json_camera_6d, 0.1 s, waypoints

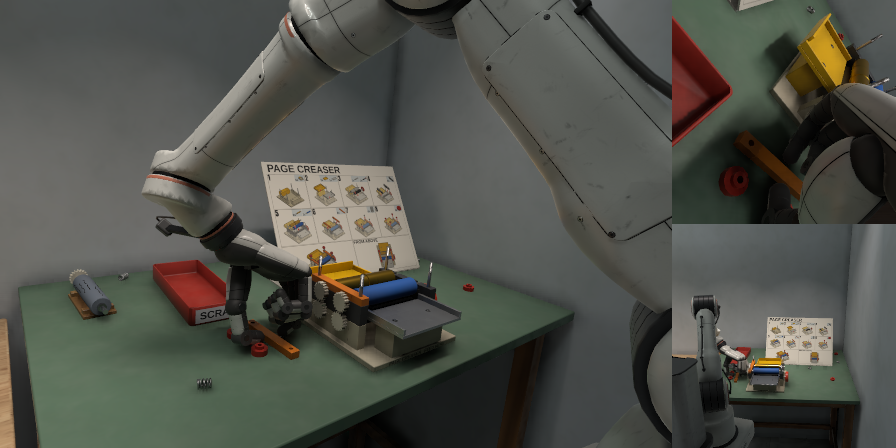R -103 192 680, 10 100 1, 73 -8 68, 13, tips 24 42 155, 24 91 157, 9 61 105, -14 57 94, -30 56 85. Base. Camera 335, 8 -98 -20
{"arm": {"position": [-0.103, 0.192, 0.680], "rotation": [-0.679, 0.061, 0.731, 0.727, -0.078, 0.682], "gripper": 0.013, "thumb": [0.024, 0.042, 0.155], "index": [0.024, 0.091, 0.157], "middle": [0.009, 0.061, 0.105], "ring": [-0.014, 0.057, 0.094], "little": [-0.030, 0.056, 0.085]}, "base": [0.000, 0.000, 0.000]}

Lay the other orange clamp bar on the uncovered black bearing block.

{"arm": {"position": [-0.103, 0.194, 0.681], "rotation": [-0.674, 0.060, 0.736, 0.732, -0.077, 0.677], "gripper": 0.013, "thumb": [0.024, 0.042, 0.155], "index": [0.024, 0.091, 0.157], "middle": [0.009, 0.061, 0.106], "ring": [-0.014, 0.057, 0.093], "little": [-0.030, 0.056, 0.084]}, "base": [0.000, 0.000, 0.000]}
